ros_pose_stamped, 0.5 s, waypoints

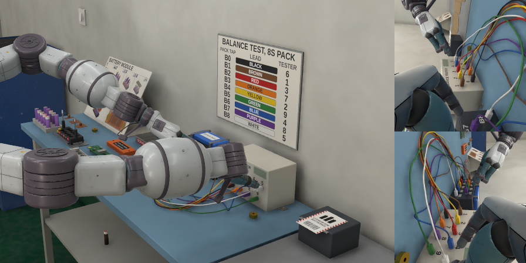R 917 -585 111, 80 2 -60, 2 100 7, 12, tips 22 35 153, 23 81 155, 9 54 93. L 918 -269 114, 79 -6 -61, 0 100 -9, 15, tips 22 -32 154, 23 -81 155, 9 -54 93. Base. Camera -27 -1702 763, 53 78 -32, 83 -56 0
right_pose: {position: {x: 0.9173, y: -0.5845, z: 0.1108}, orientation: {x: 0.026, y: 0.893, z: 0.027, w: 0.448}}
right_gripper: {position: 0.0115}
right_thumb: {thumb_x: 0.0217, thumb_y: 0.0355, thumb_z: 0.1530}
right_index: {index_x: 0.0230, index_y: 0.0807, index_z: 0.1548}
right_middle: {middle_x: 0.0086, middle_y: 0.0540, middle_z: 0.0926}
left_pose: {position: {x: 0.9182, y: -0.2687, z: 0.1135}, orientation: {x: -0.020, y: 0.897, z: -0.042, w: 0.439}}
left_gripper: {position: 0.0149}
left_thumb: {thumb_x: 0.0218, thumb_y: -0.0323, thumb_z: 0.1535}
left_index: {index_x: 0.0233, index_y: -0.0809, index_z: 0.1547}
left_middle: {middle_x: 0.0087, middle_y: -0.0541, middle_z: 0.0928}
base: {forward: 0.0000, left: 0.0000, turn_left: 0.000}

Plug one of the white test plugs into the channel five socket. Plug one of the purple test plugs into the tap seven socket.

right_pose: {position: {x: 0.8354, y: -0.6010, z: 0.1753}, orientation: {x: 0.114, y: 0.888, z: -0.013, w: 0.446}}
right_gripper: {position: 0.0114}
right_thumb: {thumb_x: 0.0216, thumb_y: 0.0357, thumb_z: 0.1530}
right_index: {index_x: 0.0228, index_y: 0.0810, index_z: 0.1548}
right_middle: {middle_x: 0.0085, middle_y: 0.0542, middle_z: 0.0921}
left_pose: {position: {x: 0.8365, y: -0.2075, z: 0.1787}, orientation: {x: -0.111, y: 0.892, z: 0.004, w: 0.439}}
left_gripper: {position: 0.0118}
left_thumb: {thumb_x: 0.0216, thumb_y: -0.0352, thumb_z: 0.1535}
left_index: {index_x: 0.0232, index_y: -0.0806, index_z: 0.1546}
left_middle: {middle_x: 0.0080, middle_y: -0.0541, middle_z: 0.0927}
base: {forward: -0.0001, left: -0.0001, turn_left: 0.000}
